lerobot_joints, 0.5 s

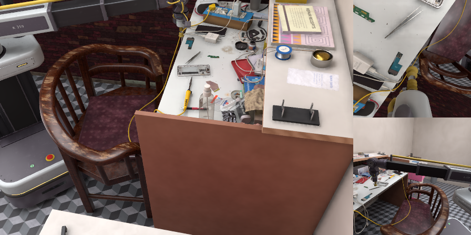R joints -66 93 193 197 0 -93 66, 406 793 81, 0 0 -100, 0 -100 0, 40. Torso joints 490. Camera 1586 43 950, -61 36 -71, 54 84 -4
{"j1.pos": -65.9, "j2.pos": 92.9, "j3.pos": 192.9, "j4.pos": 197.3, "j5.pos": -0.1, "j6.pos": -93.0, "j7.pos": 65.9, "grip.pos": 100, "t1.pos": 489.8}

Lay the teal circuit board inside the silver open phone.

{"j1.pos": -69.7, "j2.pos": 91.0, "j3.pos": 215.4, "j4.pos": 219.7, "j5.pos": 0.0, "j6.pos": -91.0, "j7.pos": 69.7, "grip.pos": 100, "t1.pos": 489.9}
